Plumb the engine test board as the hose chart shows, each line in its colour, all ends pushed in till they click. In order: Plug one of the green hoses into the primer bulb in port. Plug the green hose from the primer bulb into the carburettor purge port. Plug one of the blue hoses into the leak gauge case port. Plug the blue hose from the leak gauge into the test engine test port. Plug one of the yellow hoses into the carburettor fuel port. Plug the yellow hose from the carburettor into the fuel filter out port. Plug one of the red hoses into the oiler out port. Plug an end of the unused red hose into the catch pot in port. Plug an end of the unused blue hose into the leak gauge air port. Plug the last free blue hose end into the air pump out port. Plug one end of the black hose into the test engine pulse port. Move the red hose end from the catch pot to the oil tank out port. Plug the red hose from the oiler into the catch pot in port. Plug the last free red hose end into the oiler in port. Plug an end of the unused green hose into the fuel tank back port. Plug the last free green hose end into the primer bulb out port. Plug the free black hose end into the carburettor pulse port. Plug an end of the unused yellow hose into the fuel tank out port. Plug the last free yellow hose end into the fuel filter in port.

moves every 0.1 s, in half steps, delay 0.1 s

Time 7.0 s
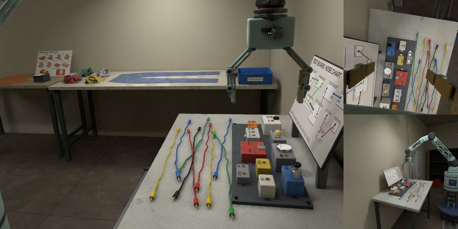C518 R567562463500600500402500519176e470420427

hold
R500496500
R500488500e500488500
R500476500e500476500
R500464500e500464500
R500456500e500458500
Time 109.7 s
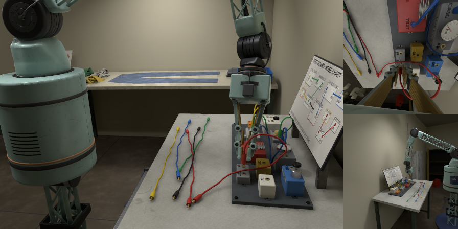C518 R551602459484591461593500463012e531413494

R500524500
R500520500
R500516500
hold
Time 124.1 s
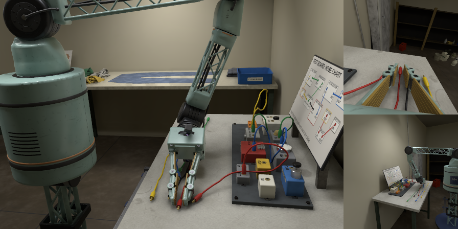C518 R499620435483541410402500518021e550473513

hold
hold
hold
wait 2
R500490500
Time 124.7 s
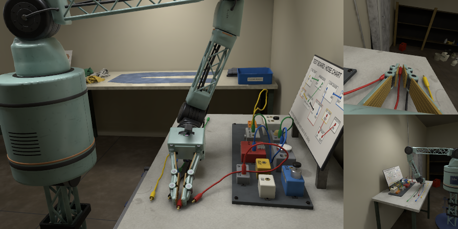C518 R499620435483541410402500518012e550473513

R500478500
R500460500502500502500
R500444498505502503500
R500428498511502506500
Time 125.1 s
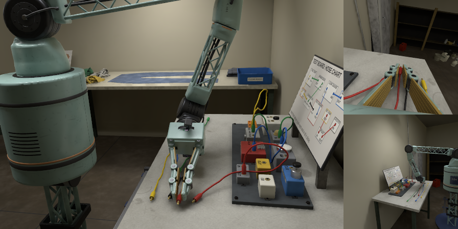C518 R499613435483543411402499518012e549464512

R501420496518504509500
R501420496522504511500
R503422493524504512500
R503426495524502512500
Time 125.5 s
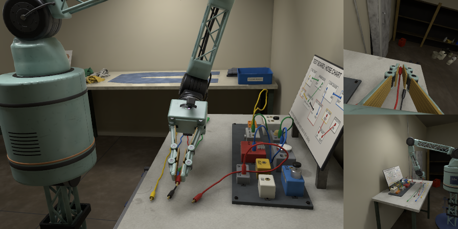C518 R500597434480554418402490518012e541435503

R511428494526502512500
R519432495528504510500
R528434496530504509500
R538442498532502509500
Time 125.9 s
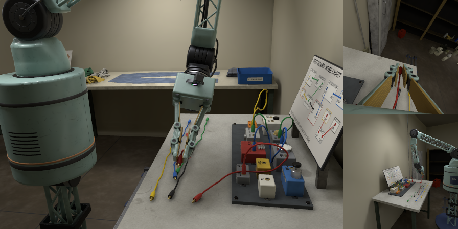C518 R503582434474567431403479516012e527407492

R550450498532500509500
R559460499532500507500
R563470500531500505500
R563480500533500503500
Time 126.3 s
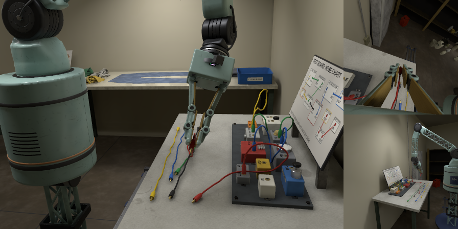C518 R514573434470579447405471510012e514391483

R565486500535498503500
R565488500535498501500
R565488500534498499500
R567488501534498497500
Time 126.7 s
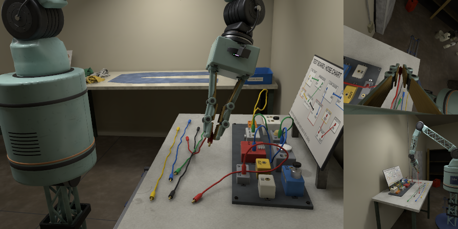C518 R527570434469589465405468502012e509386474

R569488499536496496500
R573488500538496496500
R575488500541496493500
R577490502541494491500
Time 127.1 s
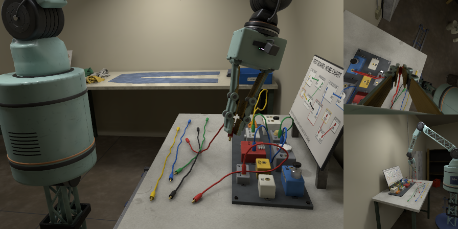C518 R541567434471595487405469491012e506387465

R579494502543494489500
R580504504543494489500
R578520504543494487500
R565546504540492485500
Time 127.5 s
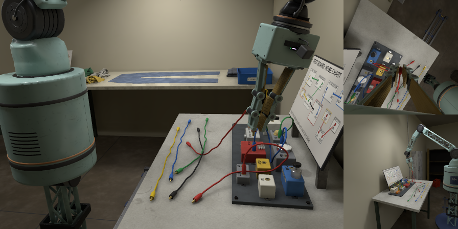C518 R557567435476596512405479479012e509394453

R551570500540492482500
R528588498538492482500
R512592496534494482500
R502586500522498484500
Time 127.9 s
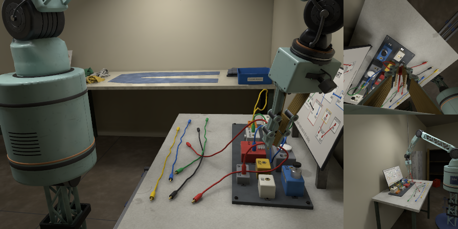C518 R564583434483592534405494469012e514411439

R500576500513500490500
R498562500
R500554500
R500542502500500498500
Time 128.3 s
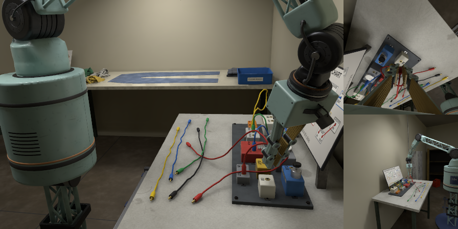C518 R564596434486591539405499468012e517422433

R500532502
R500526500
R500522500
R500520500
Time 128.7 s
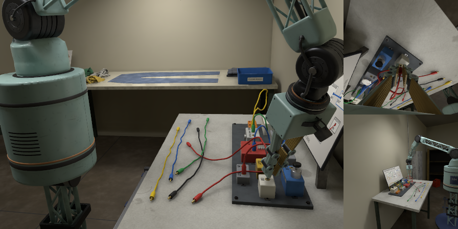C518 R564602434487591539405500468012e519426432

R498516502
hold
R498508500
hold
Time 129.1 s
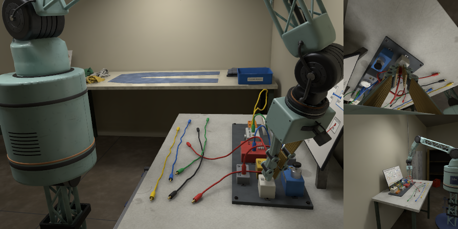C518 R564603434487591539405501468012e519427432

hold
R498514500
R498522500
R498522500
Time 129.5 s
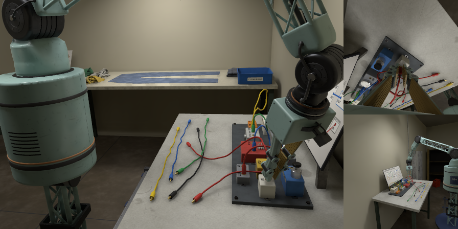C518 R564604434487591540405500468012e520428431

hold
hold
R498506500
R498500500498500500511
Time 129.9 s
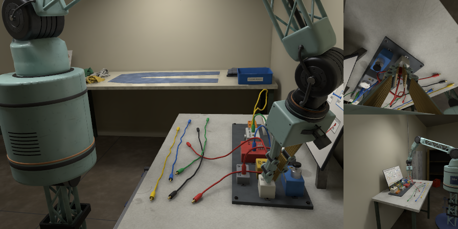C518 R564605434487591540405500468012e520429431

hold
hold
hold
R502498500
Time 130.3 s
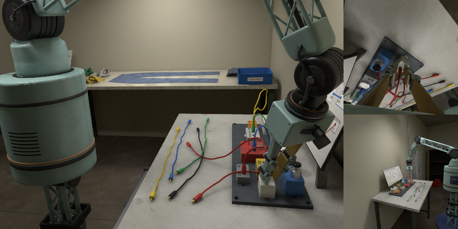C518 R564605434487591540405500468023e520428431

R501490496
R503478491
R505460483
R509446478
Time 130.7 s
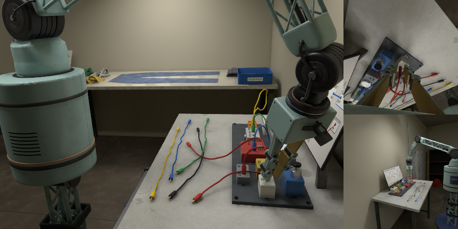C518 R565601433487591539405500468023e518425431

R510426472
R509408470
R508394476499504506500
R506392487500510512504
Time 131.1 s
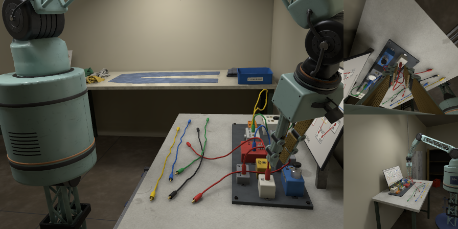C518 R566583427487591539405500470023e512414432

R502406510499516520500
R493426530500522526516
R490452552501526530500
R484474565501528532512
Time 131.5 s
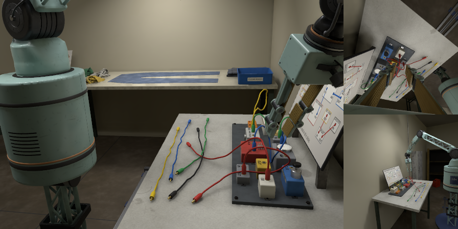C518 R566566432480589540402485484039e510407437

R483492572501528532500
R483502574501528532504
R481508574503528530500
R481512574503526530500
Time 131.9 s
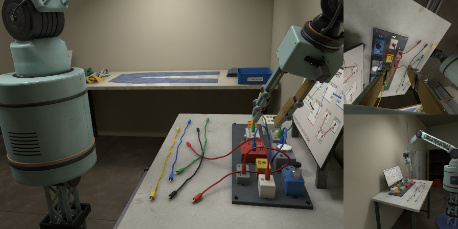C518 R562566447470584545407464504052e514408443

R481512574501528530500
R481512574501528530500
R481512572503528530500
R479512572502528528500
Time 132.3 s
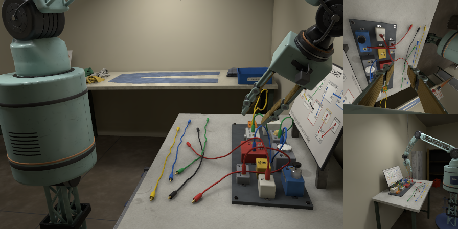C518 R558568462463578551419446522052e519412448

R481514572502528528500
R479512572501528530500
R481510570501528530500
R481512572502528528500
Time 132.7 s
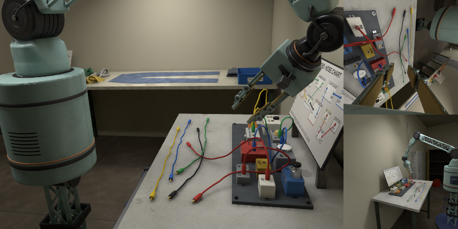C518 R554570476458570558438431537052e524417452

R479512572502528528500
R479512570500530528500
R481510572500530528500
R479510572500528528500
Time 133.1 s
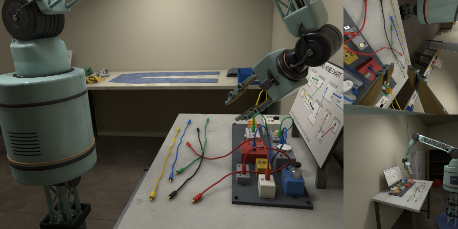C518 R550573491458562566461422548052e527420456

R481512570502528528500
R479512570502530528500
R477512571500530528500
R479512572500530528500
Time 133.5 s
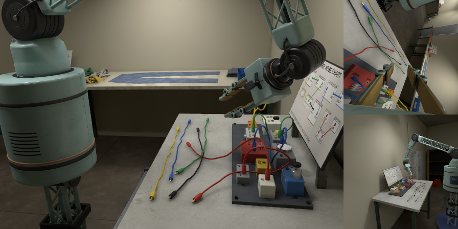C518 R546575506460554574488417554052e530424459

R479512572500528528500
R479510570500530526500
R479510570500530526500
R479510570500530528500
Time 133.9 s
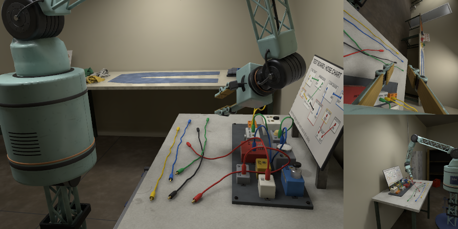C518 R542577521465547581516418554052e532427463

R477512571500528528500
R477512571500530528500
R477510571500530526500
R479510570500530526500
